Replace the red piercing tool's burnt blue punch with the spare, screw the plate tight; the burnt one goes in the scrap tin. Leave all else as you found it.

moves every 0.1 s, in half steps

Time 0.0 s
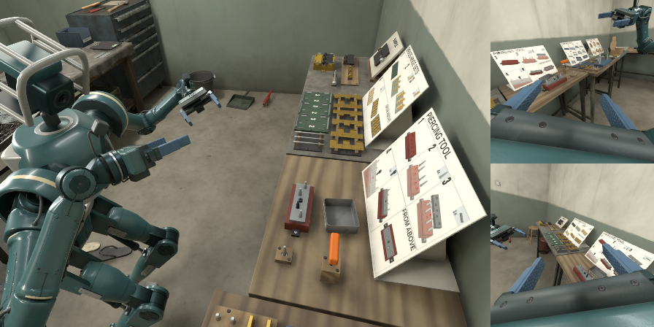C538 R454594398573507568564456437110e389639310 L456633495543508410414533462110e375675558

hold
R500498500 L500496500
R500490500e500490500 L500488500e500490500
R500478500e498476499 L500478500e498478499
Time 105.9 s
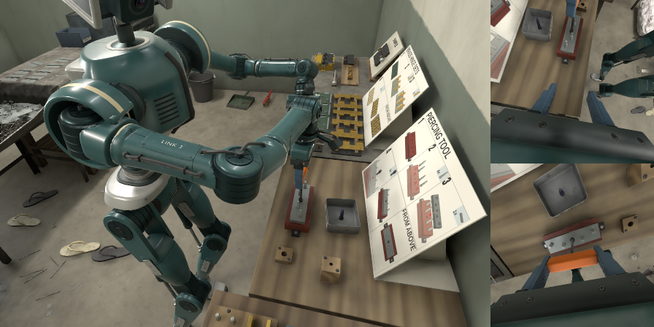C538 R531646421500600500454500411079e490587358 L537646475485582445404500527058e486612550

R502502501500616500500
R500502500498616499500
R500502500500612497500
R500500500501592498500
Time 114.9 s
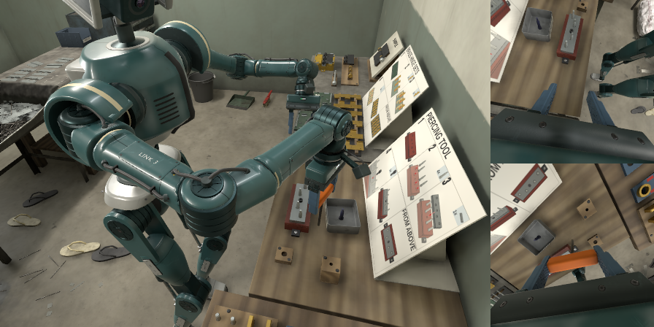C538 R538635386500600500438500421079e480583337 L537646475485582445404500527058e486612550

R518502400498448499500
R515506410498454499500
R512512426500462500500
R507518455500476500500
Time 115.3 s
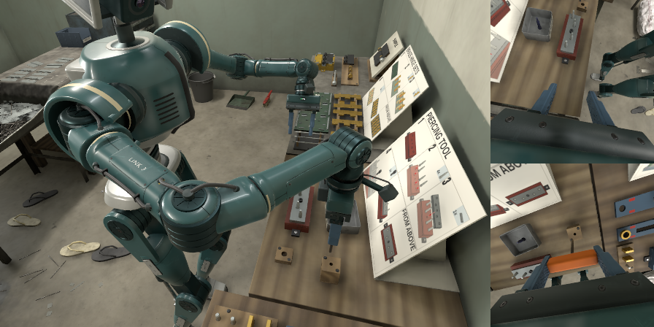C538 R541637366500600501469501405079e474583330 L537646475485582445404500527058e486612550

R504520482500490500500
R501512496498496499500
hold
R500500500500500500500
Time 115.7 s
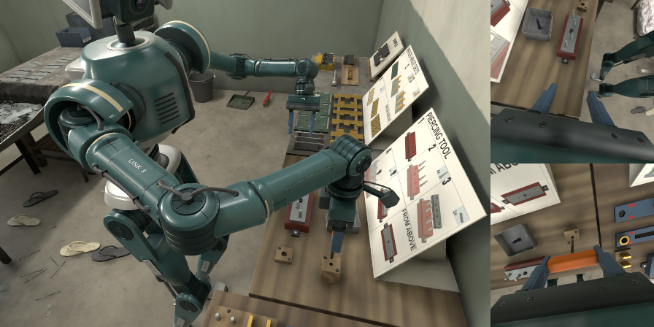C538 R541639364501600500474500403079e474584330 L537646475485582445404500527058e486612550

hold
hold
R502508501
R500518500
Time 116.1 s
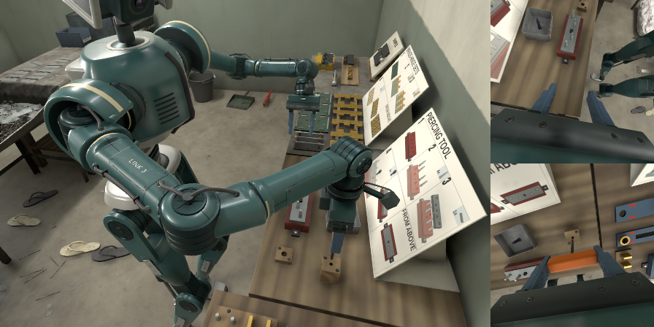C538 R542641364500600500474500403079e474584330 L537646475485582445404500527058e486612550

R500524500
R501528498500500497500
R500532500
R500536500
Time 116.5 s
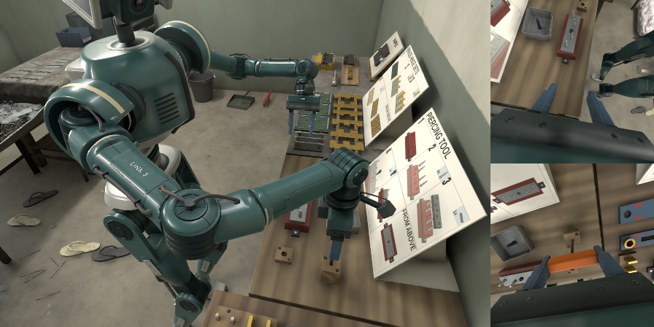C538 R542647364502600500474501403079e473587330 L537646475485582445404500527058e486612550

R500542500
R500546500
R500534500
R500520500
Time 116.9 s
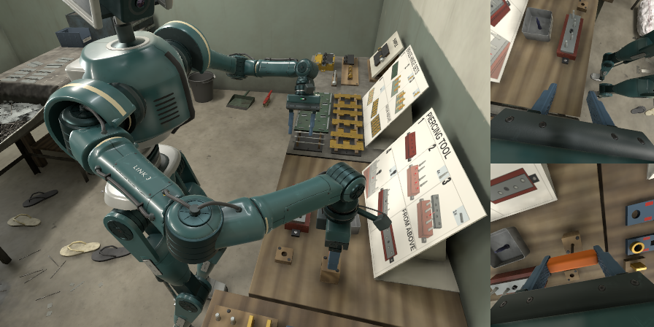C538 R542656363501600500474501403079e473591331 L537646475485582445404500527058e486612550

R500508500
hold
R500500500
hold
R500500500500500500517
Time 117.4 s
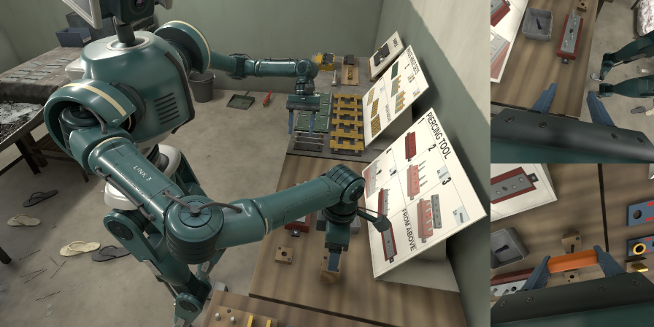C538 R542656363502600500474501404079e473592331 L537646475485582445404500527058e486612550

hold
hold
hold
R500496500
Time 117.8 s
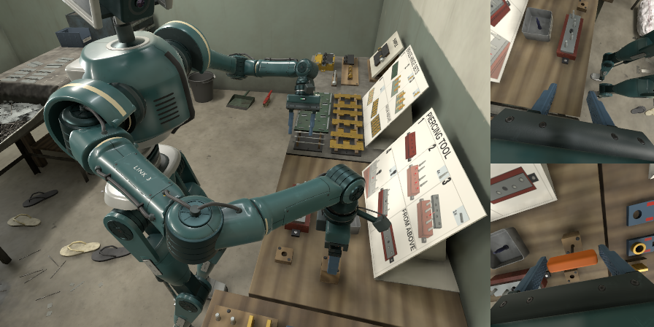C538 R542656364502600500474501404096e473592331 L537646475485582445404500527058e486612550

R500482500
R500462500
R500440500498500493500
R496424502495500483504
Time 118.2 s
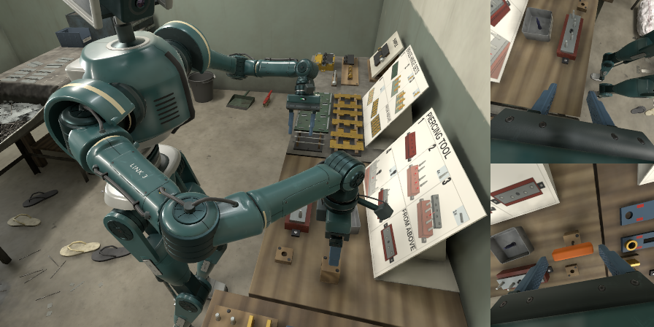C538 R542646364506600499474500404096e473588330 L537646475485582445404500527058e486612550

R481428505492500468500
R461440510489500456500
R442452516485500450500
R430458521485500448500
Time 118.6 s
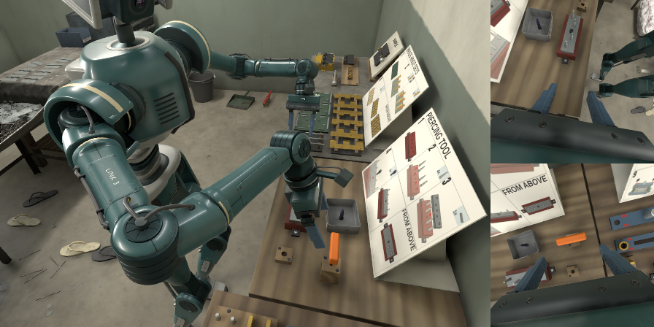C538 R534634365534594490473500404100e461584319 L537646475485582445404500527058e486612550

R438468520489498459500
R456478514494498472500
R478490508497500485500
hold
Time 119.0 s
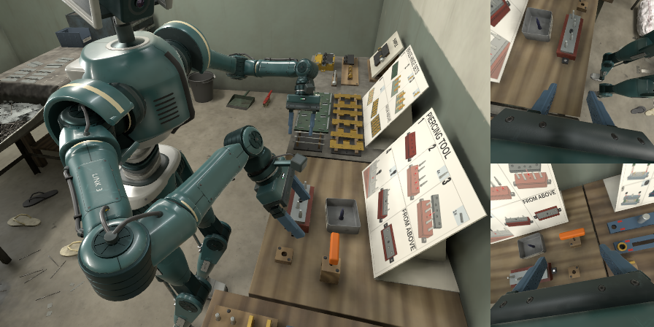C538 R524629368556581485474500404100e452584314 L537646475485582445404500527058e486612550

R500500500
hold
hold
hold
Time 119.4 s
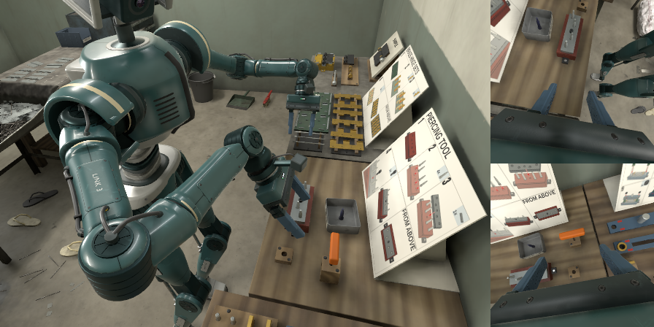C538 R524629368556582485474500404100e452584314 L537646475485582445404500527058e486612550

hold
hold
hold
hold
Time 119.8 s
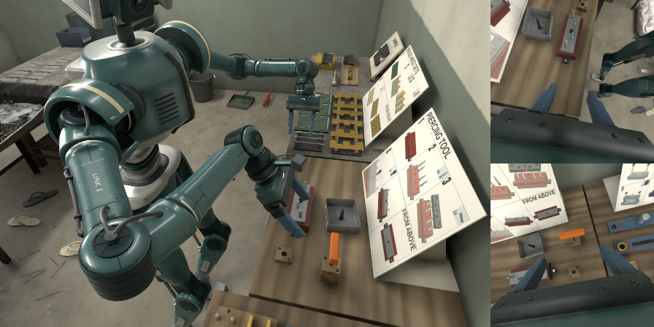C538 R524629368556582485474500404100e452584314 L537646475485582445404500527058e486612550

done
